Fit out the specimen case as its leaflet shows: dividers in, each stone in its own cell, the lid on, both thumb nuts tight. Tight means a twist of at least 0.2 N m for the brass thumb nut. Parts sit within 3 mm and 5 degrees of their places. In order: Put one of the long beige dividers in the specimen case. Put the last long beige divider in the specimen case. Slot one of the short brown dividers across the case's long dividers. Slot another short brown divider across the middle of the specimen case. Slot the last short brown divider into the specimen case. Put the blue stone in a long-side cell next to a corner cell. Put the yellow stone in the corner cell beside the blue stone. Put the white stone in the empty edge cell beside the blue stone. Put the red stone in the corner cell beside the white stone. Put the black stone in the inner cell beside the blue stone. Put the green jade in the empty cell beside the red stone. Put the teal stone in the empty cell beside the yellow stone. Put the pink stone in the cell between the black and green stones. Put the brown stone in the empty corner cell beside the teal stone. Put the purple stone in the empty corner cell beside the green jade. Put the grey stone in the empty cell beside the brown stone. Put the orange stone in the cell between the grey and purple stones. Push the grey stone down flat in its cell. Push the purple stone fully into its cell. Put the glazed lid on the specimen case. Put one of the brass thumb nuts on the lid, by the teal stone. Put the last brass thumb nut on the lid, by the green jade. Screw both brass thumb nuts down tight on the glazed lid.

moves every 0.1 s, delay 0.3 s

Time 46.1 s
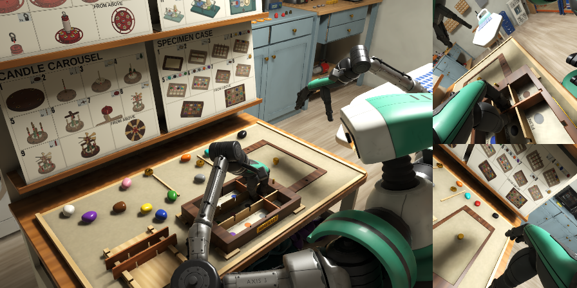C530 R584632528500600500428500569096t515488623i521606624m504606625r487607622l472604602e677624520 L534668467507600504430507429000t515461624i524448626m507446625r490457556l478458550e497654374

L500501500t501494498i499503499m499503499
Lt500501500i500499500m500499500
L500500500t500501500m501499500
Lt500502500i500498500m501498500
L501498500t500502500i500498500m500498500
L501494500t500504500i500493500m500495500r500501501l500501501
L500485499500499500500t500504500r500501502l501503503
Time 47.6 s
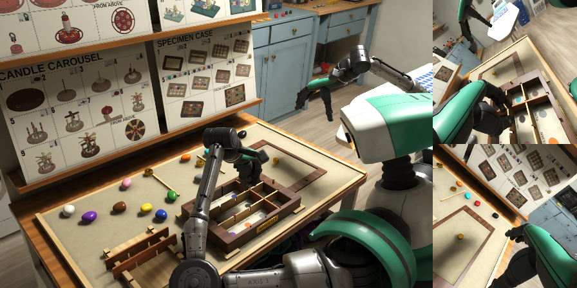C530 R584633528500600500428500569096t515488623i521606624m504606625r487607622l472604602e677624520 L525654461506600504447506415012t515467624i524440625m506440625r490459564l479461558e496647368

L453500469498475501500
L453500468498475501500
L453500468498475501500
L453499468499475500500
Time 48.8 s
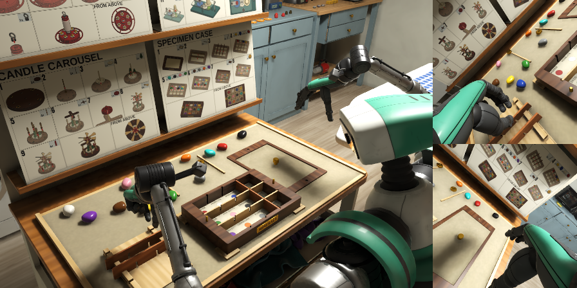C530 R584633528500600500428500569096t515488623i521606624m504606625r487607622l472604602e676624520 L463656422502600501554500416012t515467624i524440625m506440625r490460566l478461560e511639331

L500504500500498500500
L501500500
hold
L500501500
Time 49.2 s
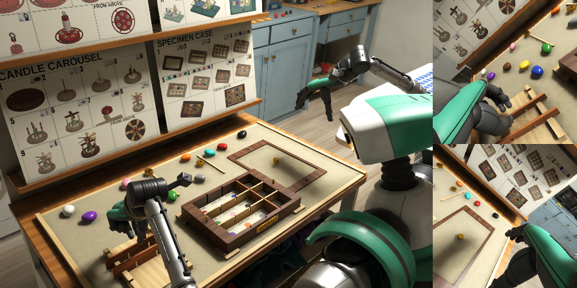C530 R584633528500600500428500569096t515488623i521606624m504606625r487607622l472604602e676624520 L458662419502600500566499425012t515467624i524440625m506440625r490460566l478461560e512639330

L500503500
L501507500
L501510500500499501500
L500512500
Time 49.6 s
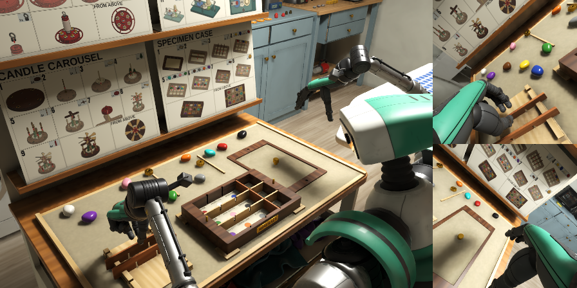C530 R584633528500600500428500569096t515488623i521606624m504606625r487607622l472604602e676624520 L458663419502600500566499425012t515467624i524440625m506440625r490460566l478461560e512639330

L500511500
L500508500
hold
hold
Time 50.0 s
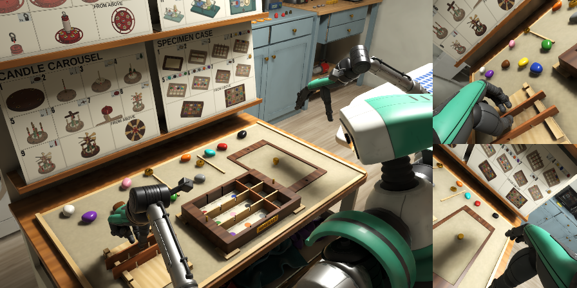C530 R584633528500600500428500569096t515488623i521606624m504606625r487607622l472604602e676624520 L458666419501600500567499425012t515467624i524440625m506440625r490460566l478461560e513639329

hold
L501500500t500495500i500504500m500505500
hold
L500501500t500495500m500505500
Lt500495500i500504500m500505500
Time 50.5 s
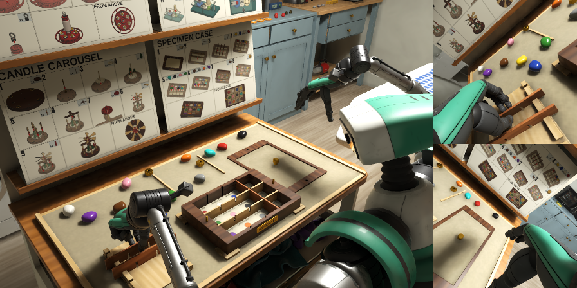C530 R584633528500600500428500569096t515488623i521606624m504606625r487607622l472604602e676624520 L458669419501600500566499425012t515467624i524440625m506440625r490460566l478461560e513639328

Li500504500m500505500
Lt500501500m500499500
Lt500495499i499500500m500502499
Lt501489497i499502499m499504498r500500499l501500499
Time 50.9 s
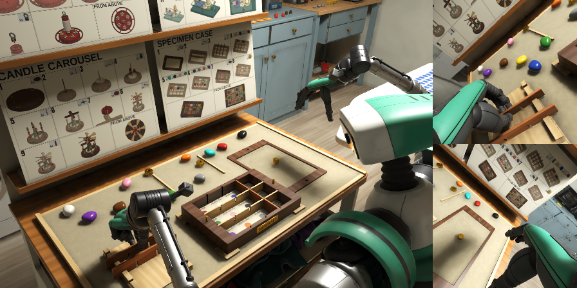C530 R584633528500600500428500569096t515488623i521606624m504606625r487607622l472604602e676624520 L458669419501600500566499425002t515462625i524445625m507445626r490460566l478461560e513639328

L500499500t501483494i498504498m499507497r500500497l501500497
L500497500i498507497m499508496
L500495500t502485494m499509495r500500497l501500497
L500492500r500500497l501500497
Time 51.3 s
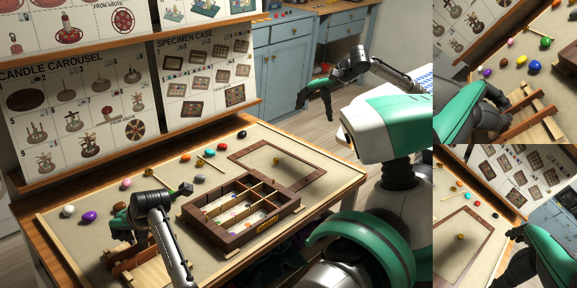C530 R584633528500600500428500569096t515488623i521606624m504606625r487607622l472604602e676624520 L458669419501600500566499425000t515460625i524445625m506445626r490460565l479461559e513639328

L501484499
L502475500500502500500t502485495r500500497l500500498
L508466504500509500500m500508497r500499497l500500498
L516461510501518501500
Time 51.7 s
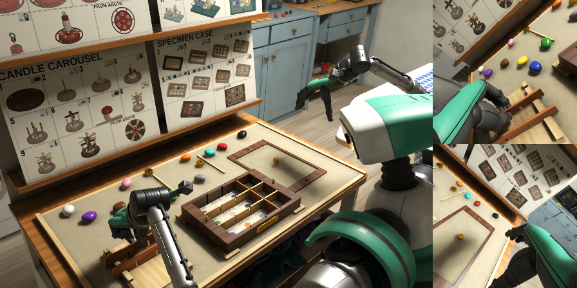C530 R584633528500600500428500569096t515488623i521606624m504606625r487607622l472604602e676624520 L458666419501600500566499425000t515460624i523446625m506446625r490460561l479461555e513639329

L529469518500525501500e490500511
L540483524500529501500m500509496r500499498l500499499e492499510
L547493528500531501500e493501509
L549499530500531501500
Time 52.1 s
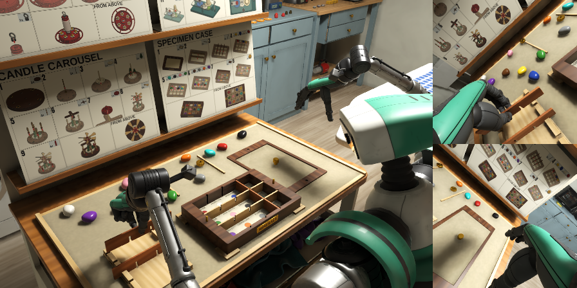C530 R583632528500600500428500569096t515488623i521606624m504606625r487607622l472604602e676624520 L462654421500600501556500417000t515460625i523445625m506446626r490459558l479461553e510639332

L548500531500531501500t501485495r499499499l500499499
L548501530501531501500
L549500530501531501500
L549500530500531501500e484506531
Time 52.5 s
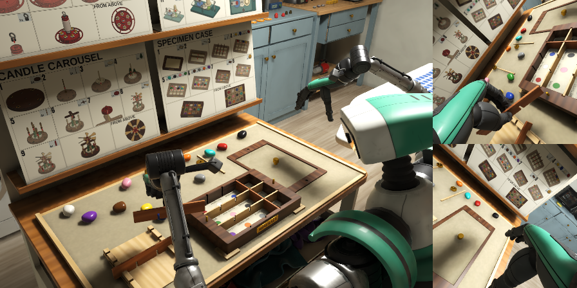C530 R584633528500600500428500569096t515488623i521606624m504606625r487607622l472604602e677624520 L482650433498600501512501401000t515460625i523445625m507446626r490458557l479460552e505640339

L548500530500531501500
L547501530500531501500
L546504528500530500500
L541507525500528500500
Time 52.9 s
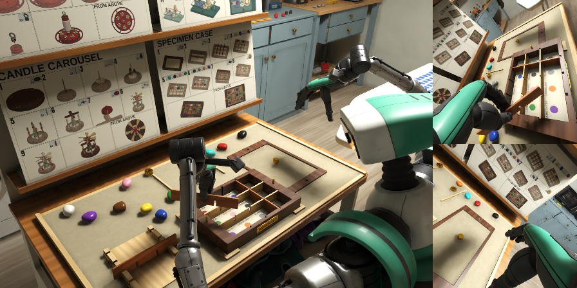C530 R584633528500600500428500569096t515488623i521606624m504606625r487607622l472604602e676624520 L503650445497600503467501405000t515460625i523445625m507446626r489458556l478459551e499643352

L529512518501522500500
L517514510501515500500
L507511503
L502504500500502500500
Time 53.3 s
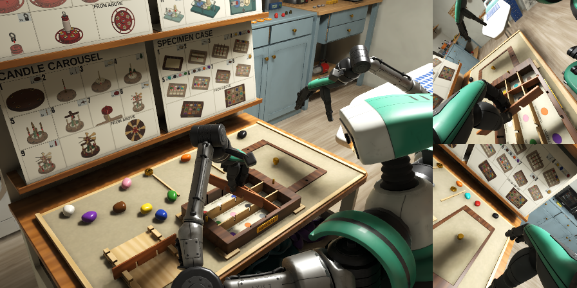C530 R584632528500600500428500569096t515488623i521606624m504606625r487607622l472604602e676624520 L521652456497600504432501427000t515460625i523445625m507446626r489458556l478459551e496646368

hold
hold
L500501501502502500500
L499502501504503499500
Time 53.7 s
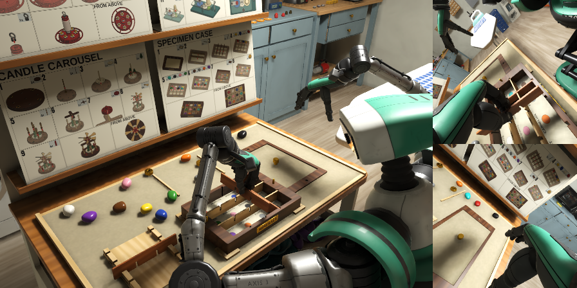C530 R583633528500600500428500569096t515488623i521606624m504606625r487607622l472604602e676624520 L524656457497600505425501433000t515460625i523445625m507446626r489458556l478459551e496648369

L499503501504504499500
L500503501504504499500
L501503500e501500495
L500503499t500485494i500506498m498509495r500499499l500499500
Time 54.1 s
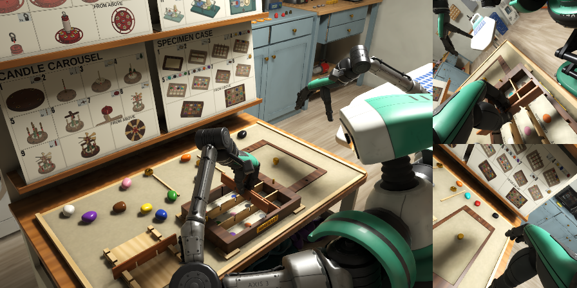C530 R584633528500600500428500569096t515488623i521606624m504606625r487607622l472604602e676624520 L523656458499600509423505436000t515460625i523445625m507446626r489458556l478459551e496649369

L500503499501500501500
L500505499
L499504499
L499503498
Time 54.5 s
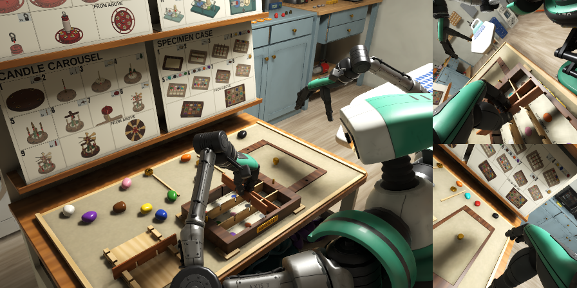C530 R584632528500600500428500569096t515488623i521606624m504606625r487607622l472604602e677624520 L523658458499599511422506438000t515460625i524445625m506447626r490457556l478458551e496649367

L499502498500501500500
L499501497
hold
hold
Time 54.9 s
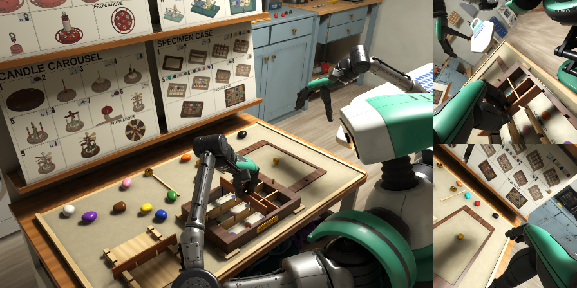C530 R584633528500600500428500569096t515488623i521606624m504606625r487607622l472604602e677624520 L523659457499599512421506438000t514460625i524445625m505447626r490457556l478458551e497650366

hold
L503496500501503504500
L505492501502505506500
L505494500502504505500
L502499500
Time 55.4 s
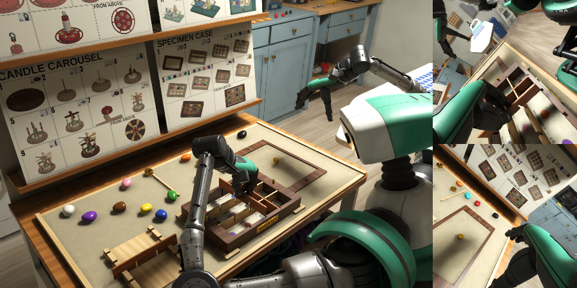C530 R583633528500600500428500569096t515488623i521606624m504606625r487607622l472604602e677624520 L523659457499599512421506439000t514460625i524445625m505447625r490457556l478458551e497650366

L500503500
L500504500
L499504499
L499503498500500501500
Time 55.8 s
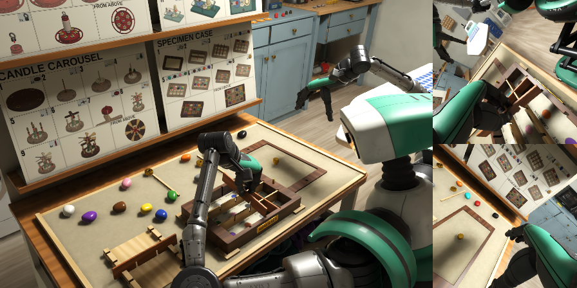C530 R584633528500600500428500569096t515488623i521606624m504606625r487607622l472604602e677624520 L524658457493599514418503443000t514460625i525445625m505447625r490457556l478458551e496649367

L499502497
L499501497501501501500i498508497m501508496
hold
L499500499
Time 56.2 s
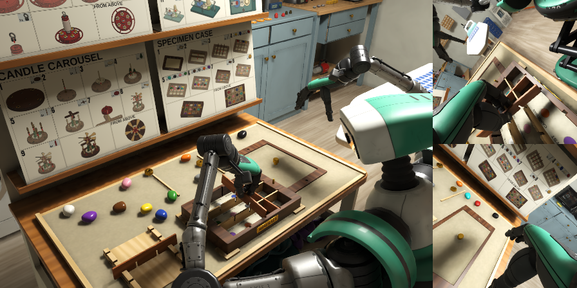C530 R584633528500600500428500569096t515488623i521606624m504606625r487607622l472604602e677624520 L523660457493599514418502443000t514460625i525445625m505447625r490457556l478458551e497650366

hold
hold
L501501500498499498500
L502502500496499496500
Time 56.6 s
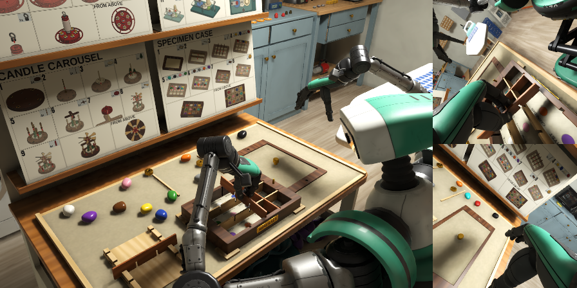C530 R584633528500600500428500569096t515488623i521606624m504606625r487607622l472604602e677624520 L523660456492599515418502443000t515460625i525445625m507447625r490457556l478458551e497650365

L502503501495499496500
L502503501496500496500
L502502500497501497500
L501502500498502498500
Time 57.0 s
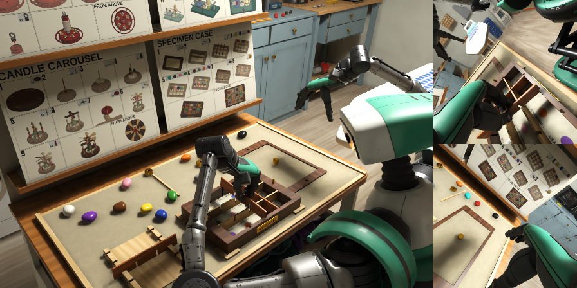C530 R583633528500600500428500569096t515488623i521606624m504606625r487607622l472604602e677624520 L523661456496599512418503442000t515460625i525445625m507447625r490457556l478458551e497650366

L502502500498502499500
L502502501498502499500
hold
Lt502484494m498507496
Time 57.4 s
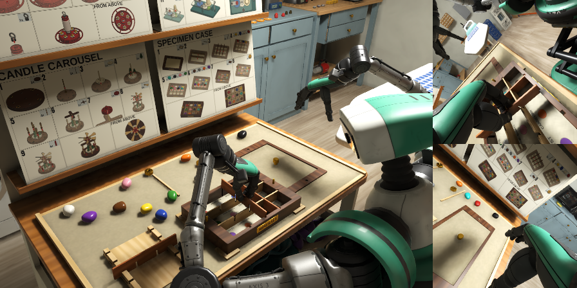C530 R583633528500600500428500569096t515488623i521606624m504606625r487607622l472604602e677624520 L524662457499600507418504443000t514461625i525445625m507447625r490457556l478458551e496651369

hold
hold
L500501500499499498500t503478491i497511496m499509495
L498503501498498497500t503476490i497511495m499510495
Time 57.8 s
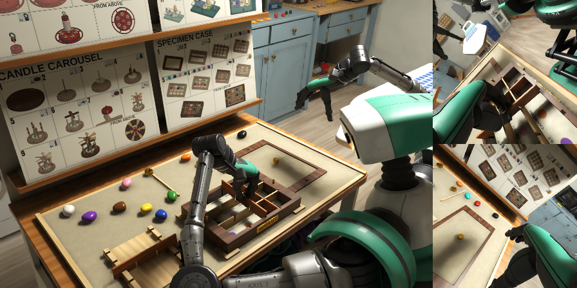C530 R583633528500600500428500569096t515488623i521606624m504606625r487607622l472604602e677624520 L524662457500600506417503444000t514461625i525445625m506447625r490457556l478458551e496651370

L498507501i497512495
L499510500
L500512500
L500512500
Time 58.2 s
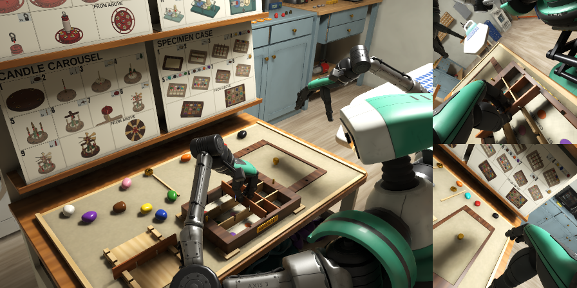C530 R584633528500600500428500569096t515488623i521606624m504606625r487607622l472604602e677624520 L523664457502600504418505443000t515460624i524445625m505447625r490457556l478458551e496652370

L500509500
L500506500
hold
hold
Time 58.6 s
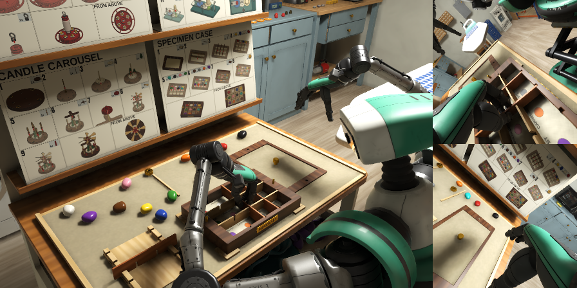C530 R584633528500600500428500569096t515488623i521606624m504606625r487607622l472604602e677624520 L523668457502600505418504442000t515460624i525446625m505447625r490457556l478458551e497654368

Lt501488496i498506498m500505498
L500500500t501500500i500501500m500501500
Lt500501500i500499500m500499500
L500500500t500501500i500498500m500498500
L500498499t500501499m500498499
L500495499t500502500i500497500m500497500
L501486500500499500500t500505500i500496500m500495500r500502504l501502502
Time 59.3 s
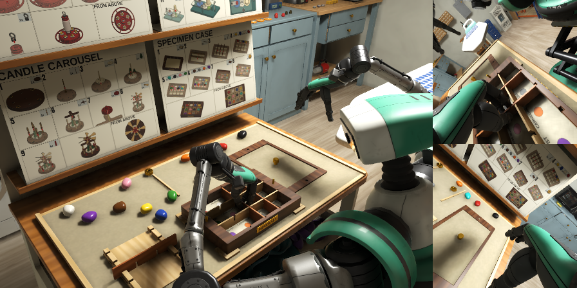C530 R584633528500600500428500569096t515488623i521606624m504606625r487607622l472604602e677624520 L523669458502600504418504442003t515462625i525444626m505446626r490457556l478458551e497654368

L499477499499497500500t500504500i499496500m501496500r500501504l500501503e498488502
L490469492499487500500i499499500r500502507l501502505
L479468483499476500500m501499500l500501503
L469477473500470499500m501499500r500500504l500500502
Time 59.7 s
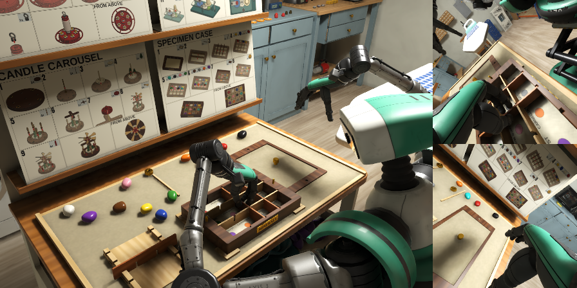C530 R583633528500600500428500569096t515488623i521606624m504606625r487607622l472604602e677624520 L523665457502600504419504442009t515465625i525440626m505442626r490458558l478459552e497653369

L461488468500468499500r500500502l500500502
L458497466499468499500r500500502
L458499466498468499500
L458500466498468500500r500500502l501500501
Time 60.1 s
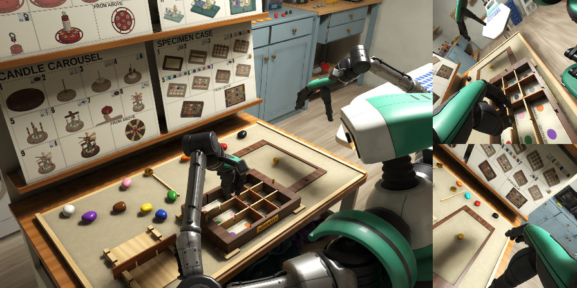C530 R584633528500600500428500569096t515488623i521606624m504606625r487607622l472604602e677624520 L511654448502600504448504415012t515467624i524440626m506440625r490459564l478460557e499646354

L457499466499468500500l501500501
L457499466499468500500
L458499465499468500500l500500501
L458500466499468500500l500501501
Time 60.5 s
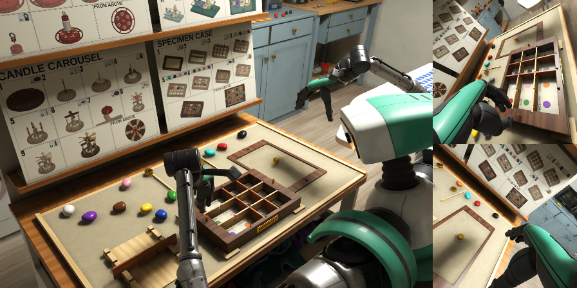C530 R584633528500600500428500569096t515488623i521606624m504606625r487607622l472604602e677624520 L493654434501600502491502400012t515467624i524440626m506440625r490459566l479460558e507641336

L458502467499469500500r500501500
L461508469499470500500
L466515473499472500500
L478520482499477500500e508499492
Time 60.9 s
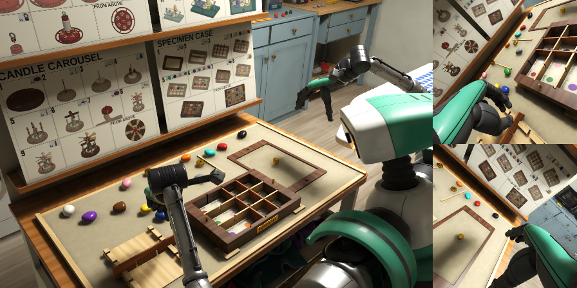C530 R584632528500600500428500569096t515488623i521606624m504606625r487607622l472604602e677624520 L474654421501600501536501407012t515467624i524440626m506440625r490459566l478461559e515636327

L490520491499484500500e505501496
L497512498499492500500e502500498
hold
hold
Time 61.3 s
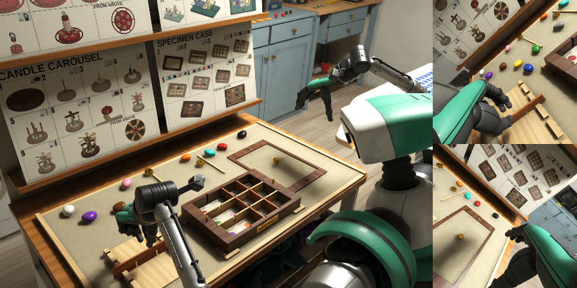C530 R584633528500600500428500569096t515488623i521606624m504606625r487607622l472604602e677624520 L464661413501600501565500424012t515467624i524440626m506440625r490460566l478461559e519635323

hold
hold
hold
L501503499
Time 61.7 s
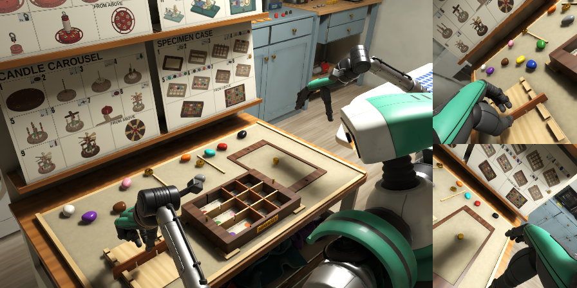C530 R584633528500600500428500569096t515488623i521606624m504606625r487607622l472604602e677624520 L464662413502600500567499425012t515467624i524440626m506440625r490460566l478461559e519635323

L501507498500501501500
L501511498
L501513499
L500511500
L500508500
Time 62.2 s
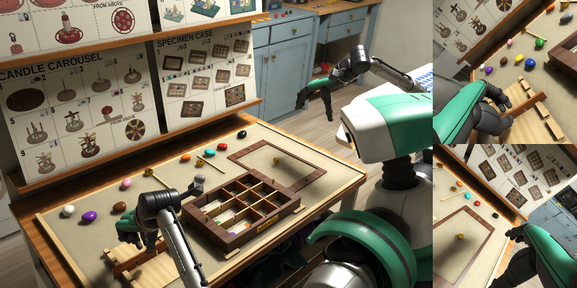C530 R584633528500600500428500569096t515488623i521606624m504606625r487607622l472604602e677624520 L464664412501600500566499425012t515467624i524440626m506440625r490460566l478461559e520634322

L500503500501500500500
hold
hold
L500500500t500497500i500503500m500503500
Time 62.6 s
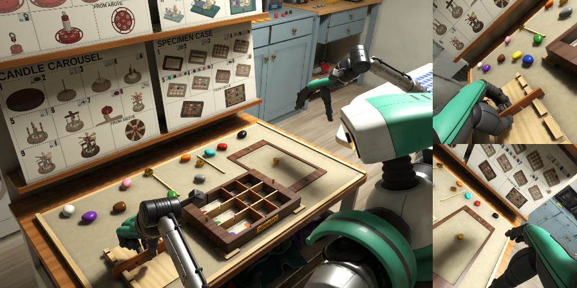C530 R584633528500600500428500569096t515488623i521606624m504606625r487607622l472604602e677624520 L464669412501600500566500425012t515467624i524440626m506440625r490460566l478461559e521634321

Lt500495500i500506500m500505500
Lt500495500m500505500
Lt500495500i500506500m500505500
Lt500495500i500505500m500505500
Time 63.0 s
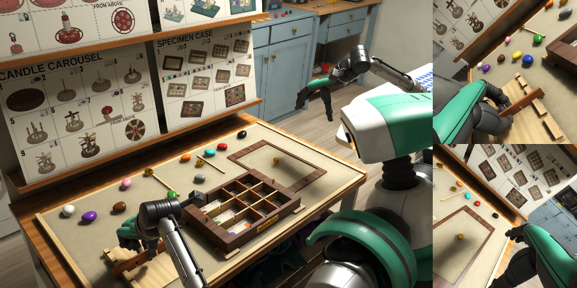C530 R584633528500600500428500569096t515488623i521606624m504606625r487607622l472604602e677624520 L464669412501600501566500425007t515464624i524443626m506442625r490460566l478461559e521634321

Lt500497499i499503499m500501499
Lt501492497i498505498m500503498r500499498l501499499
Lt502486494i498507496m499505496r500500497l501500497
Lt502484494l501499497
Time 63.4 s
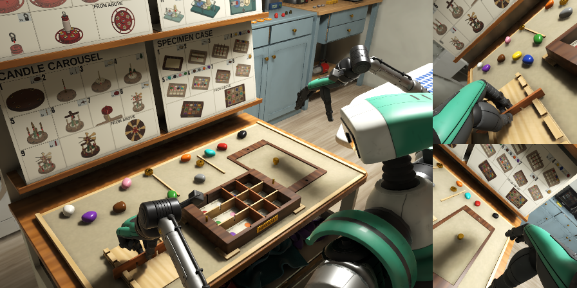C530 R584633528500600500428500569096t515488623i521606624m504606625r487607622l472604602e677624520 L464668412501600501566500425001t515462625i525446627m506446626r490460566l478461559e521634321

L501498499t502483494i498508496m499506497r500500497
L501495500t502485495m500507498r500500497l501500498
L500491500i498510497l500500498
L500485500r500500497l500500498
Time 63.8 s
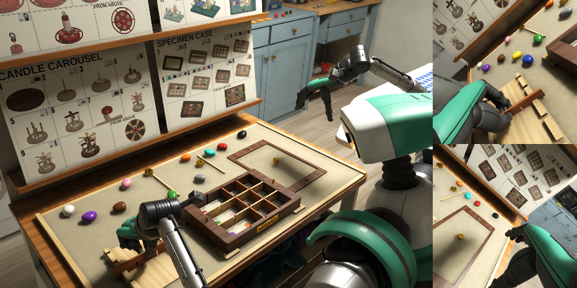C530 R584633528500600500428500569096t515488623i521606624m504606625r487607622l472604602e677624520 L464668412501600501566500425000t515460624i524446626m506446624r490460563l479460557e521634321

L501477500500501500500
L505468503500509500500r500499497l500499498
L510463507500517501500
L520470516500525501500
